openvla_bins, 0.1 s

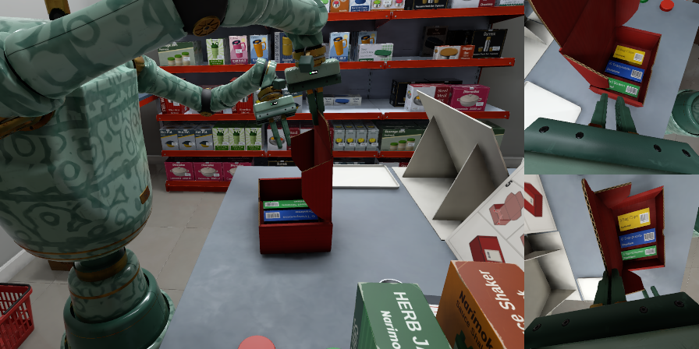R 127 -126 722, 20 89 41, -98 19 7, 2. L 60 -87 870, 26 95 -15, -96 26 -5, 15. Base. Camera 1301, -3 -91 -41

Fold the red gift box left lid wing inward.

128 128 128 128 128 128 0 130 136 134 130 130 141 128 128 128 128
